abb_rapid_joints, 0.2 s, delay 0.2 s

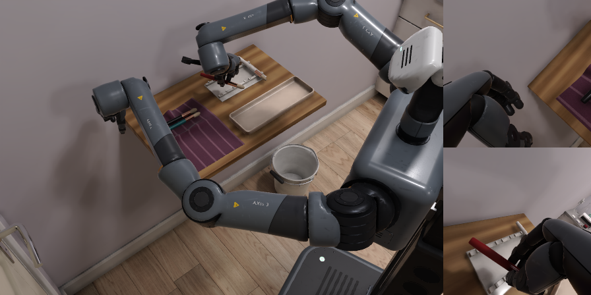R joints 103 44 -103 73 -100 99 -53, 622 -179 918, 5 -8 -100, 14 -99 9, 8, tips 17 33 123, 24 57 125, 6 58 124, -13 41 58. L joints 72 37 -46 59 71 -66 -3, 773 149 940, -1 1 -100, -84 55 1, 37, tips 17 -20 124, 26 -74 124, 6 -73 124, -13 -40 67. Torso joints 556. Base. Camera 61 722 1887, 34 -53 -78, -85 -52 -1
T_ROB_R: MoveAbsJ [103.3,43.9,-102.5,72.5,-99.6,98.9,-53.3], vmax, fine, tool0;
T_ROB_R: g_MoveTo 8.0;
T_ROB_R: Set_thumb [16.7,33.1,123.4];
T_ROB_R: Set_index [24.4,57.1,124.7];
T_ROB_R: Set_middle [5.6,58.3,124.3];
T_ROB_R: Set_ring [-13.3,40.7,58.3];
T_ROB_L: MoveAbsJ [72.1,36.9,-46.2,59.4,71.4,-66.3,-2.6], vmax, fine, tool0;
T_ROB_L: g_MoveTo 36.7;
T_ROB_L: Set_thumb [17.0,-20.2,123.6];
T_ROB_L: Set_index [26.0,-73.6,124.4];
T_ROB_L: Set_middle [5.6,-73.4,124.3];
T_ROB_L: Set_ring [-13.1,-40.4,66.7];
Set_torso [556.5];
Set_base [0.0,0.0,0.0];

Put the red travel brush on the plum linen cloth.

T_ROB_R: MoveAbsJ [106.6,37.3,-102.3,78.7,-108.9,89.4,-62.5], vmax, fine, tool0;
T_ROB_R: g_MoveTo 0.0;
T_ROB_R: Set_thumb [18.0,43.0,120.7];
T_ROB_R: Set_index [23.4,50.4,122.2];
T_ROB_R: Set_middle [5.6,54.5,122.9];
T_ROB_R: Set_ring [-13.3,41.7,56.6];
T_ROB_L: g_MoveTo 36.8;
T_ROB_L: Set_thumb [17.1,-20.0,123.6];
T_ROB_L: Set_index [25.8,-73.1,124.5];
T_ROB_L: Set_middle [5.6,-74.0,124.4];
T_ROB_L: Set_ring [-13.1,-40.4,67.0];
